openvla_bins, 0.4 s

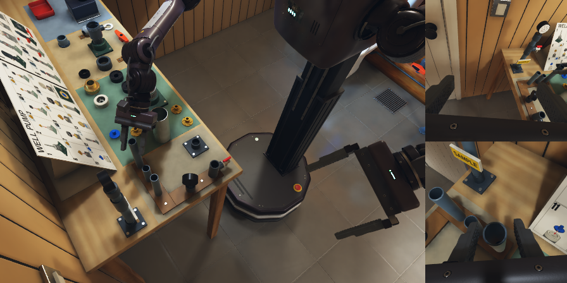R -242 21 911, -19 94 29, -97 -23 9, 46. L 198 100 521, -83 42 36, -30 -89 35, 110. Base. Camera 939, 5 -52 -85

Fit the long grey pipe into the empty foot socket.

128 128 128 128 129 129 15 128 128 128 128 128 128 255 128 128 128
